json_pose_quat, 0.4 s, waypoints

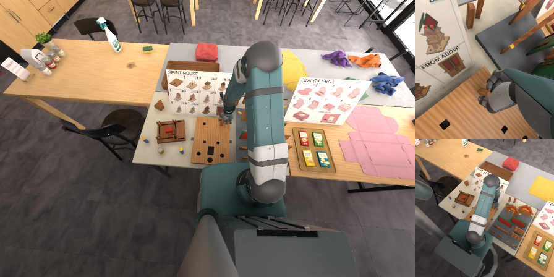R 502 102 56, -6 60 -80, 9 -79 -60, 9, tips 17 47 120, 23 70 97, 5 73 103. Base. Head 1 65. Camera 0 174 856, 42 1 -91, 2 -100 0
{"arm": {"position": [0.502, 0.102, 0.056], "rotation": [0.317, -0.947, -0.051, 0.017], "gripper": 0.009, "thumb": [0.017, 0.047, 0.120], "index": [0.023, 0.070, 0.097], "middle": [0.005, 0.073, 0.103]}, "base": [0.000, 0.000, 0.000], "head": [0.021, 1.137]}

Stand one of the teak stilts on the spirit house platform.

{"arm": {"position": [0.502, 0.103, 0.054], "gripper": 0.015, "thumb": [0.016, 0.035, 0.123], "index": [0.023, 0.069, 0.097], "middle": [0.005, 0.072, 0.103]}}
